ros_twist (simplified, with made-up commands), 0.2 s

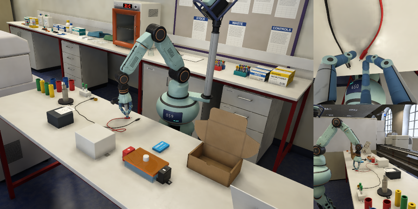R 333 -251 940, -9 10 -99, -87 -49 3, 18, tips 0 -34 147, 8 4 147, -7 4 147. Base. Camera 1723 380 1697, -87 -27 -41, -32 95 5

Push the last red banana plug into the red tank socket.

twist: {linear: {x: -0.018, y: -0.023, z: -0.045}, angular: {x: 0.00, y: 0.00, z: 0.04}}
gripper: {position: 0.017}
thumb: {thumb_x: 0.000, thumb_y: 0.000, thumb_z: 0.000}
index: {index_x: 0.000, index_y: 0.000, index_z: 0.000}
middle: {middle_x: 0.000, middle_y: 0.000, middle_z: 0.000}
cmd_vel: {linear: {x: 0.000, y: 0.000}, angular: {z: 0.00}}
